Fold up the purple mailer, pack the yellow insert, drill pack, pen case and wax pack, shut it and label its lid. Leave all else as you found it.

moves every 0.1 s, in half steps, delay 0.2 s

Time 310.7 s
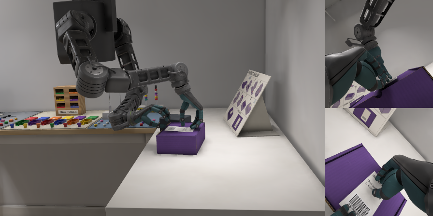C510 R524583616471596497595529510023t515528624i521566626m504567626r488566622e440529563 L500582620583547470456588516018t515470624i521437625m504437625r487436621e465557725

R486484501 L485470581
R475478504m500499499 L502462596
R456484509i500503500m500496498 L512458605e530490604
R446498512i499488499m500495498 L514458607e530482604
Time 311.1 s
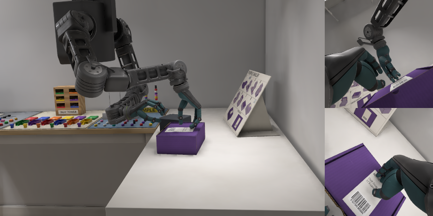C510 R522581616469595497595531510034t515528624i522583628m504571628r488566622e440529562 L496577633583547470456588516018t515470624i521437625m504437625r487436621e465559736

R456516509i499484499 L514458604e526476602
R477526506i499486498 L514464591e517476589
R491530502i500492498 L512472567e511480565
R497524500 L507484541e507486541
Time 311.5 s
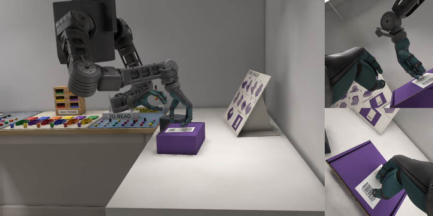C510 R513581618469595497595531510026t515528624i521571627m504566625r488566622e435528559 L498568654583547470456588516018t515470624i521437625m504437625r487436621e471556757

L502492519
R496504498
R494488499
R488476502i500502501
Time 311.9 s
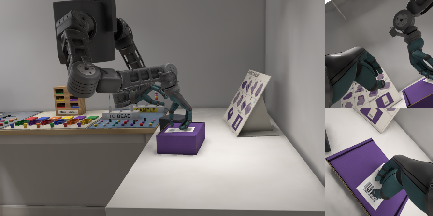C510 R513584619470595497595530510021t515528624i521564625m504565625r488566622e433529560 L500565661583547470456588516018t515470624i521437625m504437625r487436621e473553767

R477472506
R462482510
R452498510i500499500
R459514510
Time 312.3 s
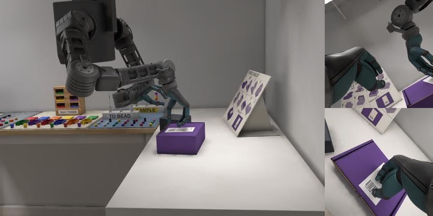C510 R510580619469595497595531510023t515528624i521566626m504565625r488566622e433528559 L500565661583547470456588516018t515470624i521437625m504437625r487436621e473553767

R477526506
R493530501
R500524500
R500516500
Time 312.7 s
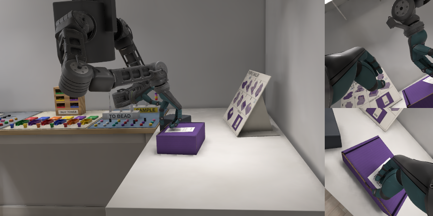C510 R503583621469595497595531510022t515528624i521565626m504565625r488566622e428527557 L500565661583547470456588516018t515470624i521437625m504437625r487436621e472553767

Ri500502500
Ri500504501
Ri500505501m500502501
Rm500503501
Ri500506501
Ri500507502
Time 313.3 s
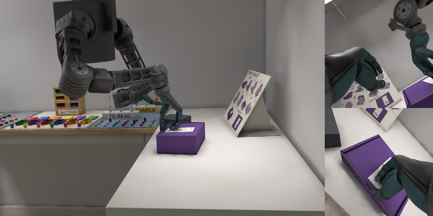C510 R504584621470595497595530510020t515528624i521563624m504564624r488566622e428528558 L500565661583547470456588516018t515470624i521437625m504437625r487436621e472553767

Rt500496500i500511502m500507502r500503500 Lt500504500i500495500m500495500r500495500
R496498501t500484500i500525501m500517501r500515500 Lt500516500i500483500m500483500r500485500
R496484498t500482500i500532499m500527500r500516500 Lt500520500i500480500m500483500r500485501
R496462488502498499500t500487500i500533499m500527500r500513500 Lt500515500m500486500r500487500
R493444472503496495500i500523497m500516499 Lr500492500
R483436444506494488500i500501500m500498500
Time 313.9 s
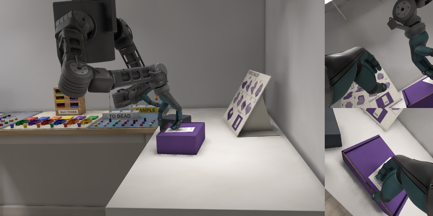C510 R503583621469595497595531510048t515515625i521578625m504579625r488579622e428527557 L500565661583547470456588516046t515483624i521422625m504423625r487424622e472553767

R472442417509492483500i500488502m500491501
R464448401512488480500i500486502
R462450395512486477500m500496500
R464452398512488477500
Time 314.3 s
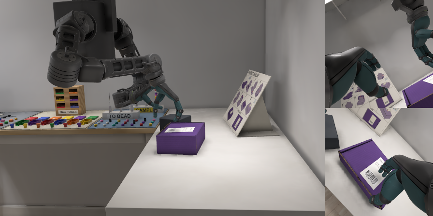C510 R500572611477597499596523515066t515510624i521593624m504588625r488584622e418515549 L500565661583547470456588516059t515490624i521416625m504417625r487416622e473553767

R467456401511490478500
R473464419509492483500
R482476443506494488500
R492488471504496492500
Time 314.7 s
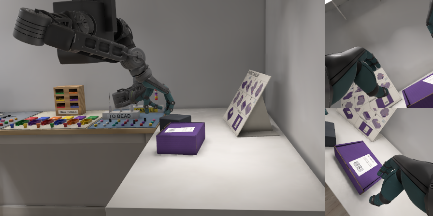C510 R493563592491599506597507525060t515510625i521584625m504584625r488585622e400480542 L500565661583547470456588516059t515490624i521416625m504417625r487416622e473553767

R498496488
hold
R500500500
hold
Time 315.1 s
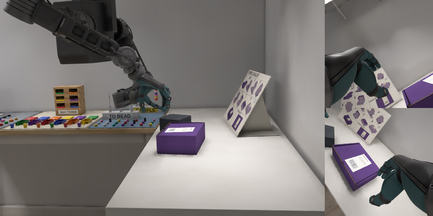C510 R491559584498600509596500528059t515510625i521584625m504584625r488585622e396467544 L500565661583547470456588516059t515490624i521416625m504417625r487416622e473553767

hold
hold
hold
hold
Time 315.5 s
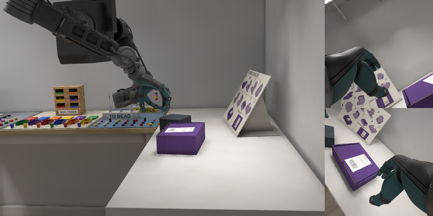C510 R491559584498600509596500528059t515510625i521584625m504584625r488585622e396467544 L500565661583547470456588516059t515490624i521416625m504417625r487416622e472553767

hold
hold
hold
hold
